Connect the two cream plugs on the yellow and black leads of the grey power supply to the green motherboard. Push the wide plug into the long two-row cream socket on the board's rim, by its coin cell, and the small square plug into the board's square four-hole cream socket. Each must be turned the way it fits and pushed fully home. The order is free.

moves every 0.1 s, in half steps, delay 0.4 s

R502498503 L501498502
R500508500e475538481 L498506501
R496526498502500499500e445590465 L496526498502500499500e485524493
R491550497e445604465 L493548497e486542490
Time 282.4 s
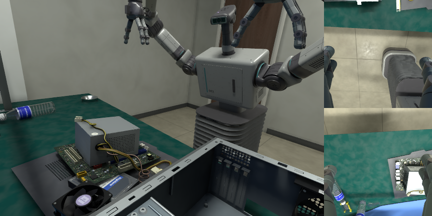C518 R469494466500600500568500426126t500425646i512574647m488574647e484469556 L563493371500600500432500574126t500575645i512426647m488426647e646478395

R491558497e466582479 L490564492502500496500e485554486
R501548502e484554494 L484582487504500495500e476564480
R508534509e490544500 L481590484505500494500e467570474
R510516510498500501500e497536495 L483574485505500494500e464566476
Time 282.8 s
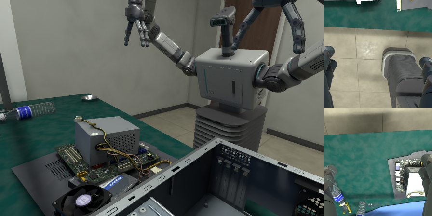C518 R469498465500600501568500426126t500425646i512574647m488574647e479477553 L562497371500600501432500574126t500575645i512426647m488426647e646479395

R510498510e501522494 L493536493e473542485
R507490507498500501500
hold
hold
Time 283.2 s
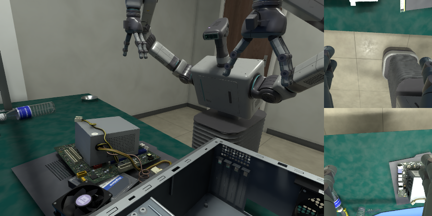C518 R468509465501600501567500426126t500425646i512574647m488574647e474490552 L558515367504600504433500574126t500575645i512426647m488426647e642492391

R498504501
Rt500502500i500498500m500498500 L496506498t500498500i500502500m500502500
R495502493498504501500t500508500i500492500m500492500 L492504503498508501500t500492500i500508500m500508500
R498502489497508502500t500512500i500488500m500488500 L490502510494520502500t500488500i500512500m500512500e487510492
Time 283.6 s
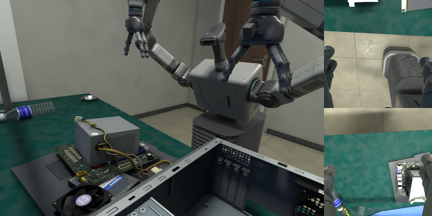C518 R470507466500600500567500426126t500425646i512574647m488574647e474492553 L558517367505600504433500574126t500575645i512426647m488426647e640497389

R497506478492516506500t500511500i500489500m500489500 L484504516488540503500t500489500i500511500m500511500e488520486
R492510467489522505500t500508499i500490499m500490499 L475508520485556506500t500491500i500511500m500511500
R489514459486526507500t500506500i500489500m500489500 L470512523481568508500t500493500i500511500m500511500
R487514456486528507500t500505500i500489500m500489500 L468512524478570508500t500495500i500511500m500511500
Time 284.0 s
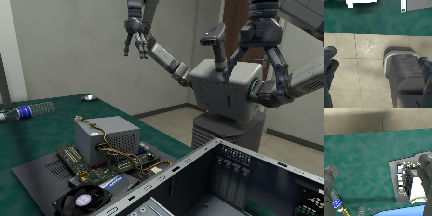C518 R469508465499600499566500425121t500430646i512568647m488568647e474493552 L557518367505600504435500576121t500570646i512431647m488431647e640498389

R488514455485528510500t500506500i500488500m500488500 L467512525478572508500t500495500i500511500m500511500e494526485
R488514455485528510500t500507500i500489500m500489500 L467512525478572508500t500494500i500511500m500511500e494528485
R489514456485528510500t500508500i500489500m500489500 L469514522480572506500t500492500i500511500m500511500
R488514455486530507500t500509500i500488500m500488500e492518471 L467514523480572506500t500491500i500512500m500512500
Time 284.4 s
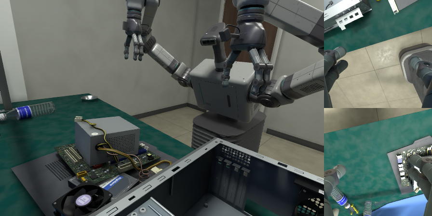C518 R467511458494600492554496416096t500441646i512554647m488554647e474493550 L551521370500600491470509595096t500558646i512446647m488446647e639501387

R488512455484530509500t500509500i500488500m500488500e493516468 L467512523477572506500t500491500i500512500m500512500
R488514455484528509500t500509500i500488500m500488500 L468512524476570504500t500491500i500512500m500512500
R489514456485528510500t500509500i500488500m500488500 L468514524472570498500t500492500i500512500m500512500
R487512456485530510500t500510500i500487500m500487500e499512467 L467512525468568493500t500491500i500513500m500513500
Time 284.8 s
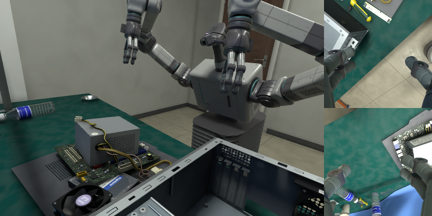C518 R464514448485598484536491407075t500449646i512541647m488541647e475493547 L544524374487597479520523595075t500551646i512458647m488458647e640506385

R487514456484530509500t500512500i500489500m500489500e494520460 L465512527463566489500t500489500i500506500m500506500e473514489
R488516455484528509500t500512500i500494500m500494500e496518459 L464514525462564487500t500488500i500506500m500506500
R488514455484528509500t500513500i500496500m500496500 L465514524461564486500t500487500
R488514455485528510500t500510500i500499500m500499500 L467512523461562486500t500496499i500504499m500504499
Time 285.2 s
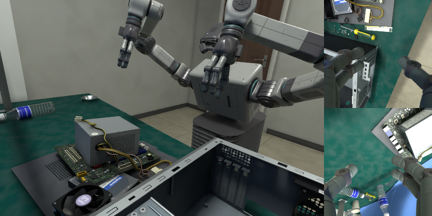C518 R461517438476595479517482403050t500460646i512527647m488527647e474494542 L537527379474592471562539569051t500540646i512472647m488472647e641509383

R488514455485530510500t500509497i500491497m500491497 L468512524459564487500t500485495i500513496m500513496
R488514455487528509500t500502500i500499500m500499500 L467514523460564488500t500495500i500500499m500500499
R488514455486528507500t500505499i500497499m500497499 L467516523461562486500t500490497i500505498m500505498
R488514455486526507500t500514495i500492497m500492497 L467514523460560484500t500502502i500494502m500494502e489508495
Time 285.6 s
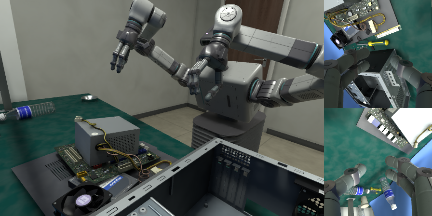C518 R458520428465590475498472404027t500475646i512519647m488519647e474497536 L529530383467586461587544522030t500526646i512480647m488480647e637511382

R487516456490520507500t500500501i500502500m500502500 L467512525456558482500e481498501
R487518456493512505500t500497501i500504501m500504501 L465512527451556478500
R486520459497506502500e516516453 L465514524449550475500
R486520459t500498501 L465514524447546473500
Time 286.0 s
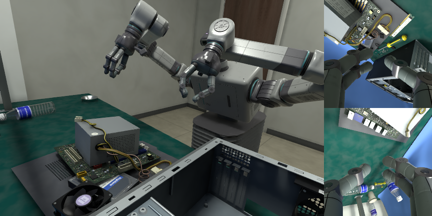C518 R455524418455586475481463409016t500481645i512515646m488515646e476497528 L522533387456578455590534471015t500517644i512485645m488485645e635514381

R487518460 L467512525446544474500
R486522459 L467514525446546474500
R486520459 L465514524446546474500e468490507
R486522459 L466512521446544474500
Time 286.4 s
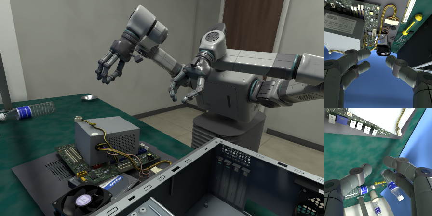C518 R452528408451584476474459413017t500482645i512516646m488516646e480499519 L514536391450569447574502433023t500521646i512481647m488481647e631513381

R486520459 L465512524446546474500
R486522459 L465514524448548477500
R488520462 L466518521454550490500
R488518469 L463522520461554503500e520532484
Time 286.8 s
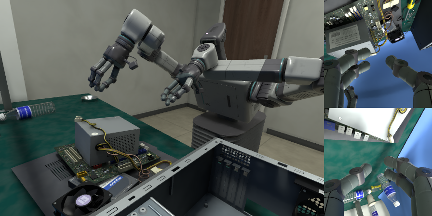C518 R449533399451584476474459412018t500482645i512517646m488517646e483503510 L507539396443557440546461420023t500521646i512480647m488480647e624511382

R487518477 L462526519469562514500
R488518486 L459526518476566521500
R488518494 L461528517481566525500
R489516498 L461526517483564524500
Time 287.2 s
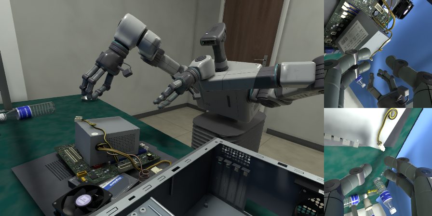C518 R446538390451584476474459412018t500482645i512517646m488517646e488508500 L499543400429543444513430429023t500521646i512480647m488480647e621511382

R491512501 L470522513486552519500
R497506502 L481514508492536513500
L491504504496518508500
hold
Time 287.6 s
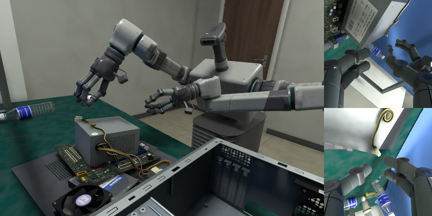C518 R443542387451583476474459412018t500482645i512517646m488517646e491512495 L490548404406524476495419441023t500521646i512480647m488480647e630524377

hold
R501500504
R501500504
hold
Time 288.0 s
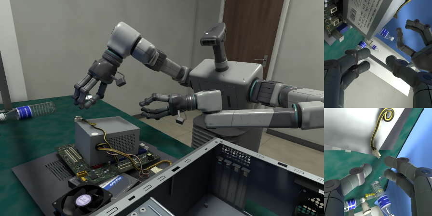C518 R442544386451583475474459412018t500482645i512517646m488517646e491513494 L486551406401516496489415448023t500521646i512480647m488480647e633535376

hold
R501496509 L501494504
R502494511 L502492506
R502494511
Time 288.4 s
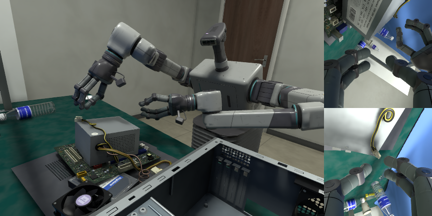C518 R442544386451583475474459412018t500482645i512517646m488517646e491514494 L486551406401515496489415448023t500521646i512480647m488480647e633535375

hold
hold
hold
R498502501498500501500
R494510499e510512483
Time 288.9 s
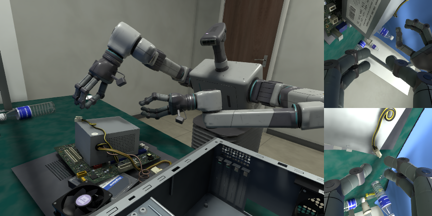C518 R442543387451583475474459412018t500482645i512517646m488517646e490513495 L487551406401515496489415448023t500521646i512480647m488480647e633535375

R488520496498502501500e515516480
R485524493498502501500e517524476
R485522493497502502500e512530475
R488522496
R490516500
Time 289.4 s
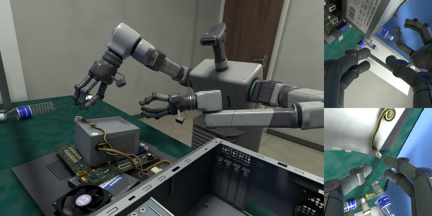C518 R442545386450583475474458413018t500482645i512517646m488517646e491513495 L487551406401515496489415448023t500521646i512480647m488480647e633535375

R493512500
R494508502
R497506502
hold
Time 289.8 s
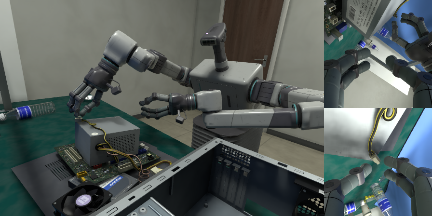C518 R438550384449582475474457414018t500482645i512517646m488517646e492516493 L487551406401515496489415448023t500521646i512480647m488480647e633535375

hold
hold
R502498506
Rt500503500i500498500m500498500
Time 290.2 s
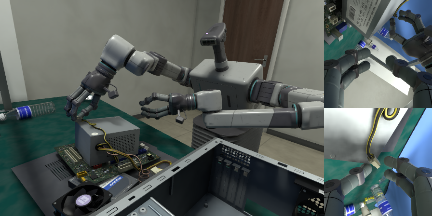C518 R437552383449582475474457414018t500482645i512517646m488517646e492518491 L487551406401515496489415448023t500521646i512480647m488480647e633535375

R503500508t500505500i500496500m500496500
R504500509501502502500t500505500
Rt500505500i500496500m500496500
R502498506500500500500t500505500i500496500m500496500
Rt500499500i500496500m500496500
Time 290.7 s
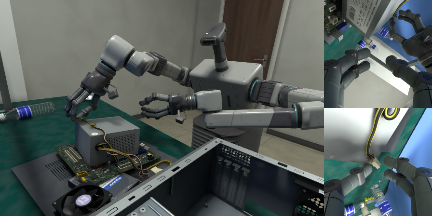C518 R437552383449582475474457414016t500483645i512516646m488516646e492519491 L487551406401515496489415448023t500521646i512480647m488480647e633535375

Ri500496500m500496500
Rt500498500i500501500m500496500
Rm500496500
Ri500502500m500496500
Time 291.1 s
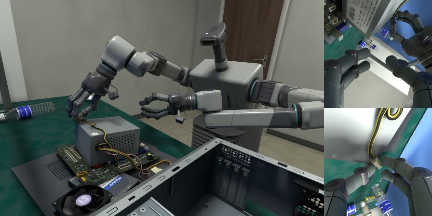C518 R437553384448582475474457414006t500488646i512512646m488512646e492518492 L487551406401515496489415448023t500521646i512480647m488480647e633535375

Rt500507497i500494498m500496498
Rt500521490i500483493m500486493
R503496508t500532479i500473486m500477486
R505496507t500529481m500481488
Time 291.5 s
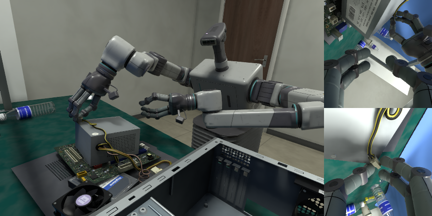C518 R437553384449582475474457414006t500487646i512512646m488507646e492518492 L487551406401515496489415448023t500521646i512480647m488480647e633535375

R505496507t500522487i500477488m500489493
Rt500513493i500480491m500494497
Rt500510496i500482492m500496499
hold
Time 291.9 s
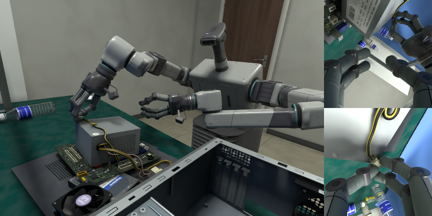C518 R437553384449582475474457414000t500494642i512510646m488498642e492518492 L486551406401515496489415448023t500521646i512480647m488480647e633535375

hold
Rt500513493m500494497
hold
hold
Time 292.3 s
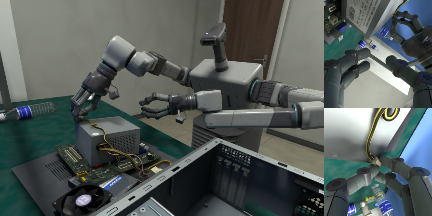C518 R437553384449582475474457414000t500493643i512510646m488499643e491518492 L487551406401515496489415448023t500521646i512480647m488480647e634535375

R503494508
R507492510
R515488514499496498500
R522486519499492496500
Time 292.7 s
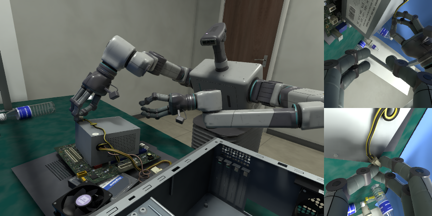C518 R437553384449582475474457414000t500493643i512510646m488498643e491518492 L487551406401515496489415448023t500521646i512480647m488480647e633535376

R535488527498484494500
R548496535498476489500e452484554
R557500541497470485500t500515492i500480490m500493496e449486567
R561502543496466483500t500519490i500477488m500490494e450496566
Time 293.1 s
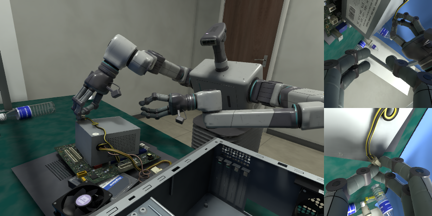C518 R439551385450582474475457413000t500493643i512510646m488498643e490517494 L487551406401515496489415448023t500521646i512480647m488480647e633535375

R564506544496466483500t500522487i500474486m500487492e453506566
R563504542497466485500t500525484i500471484m500485491 L499496503
R560504539497466485500t500528481i500468481m500483489
R554504536497468485500
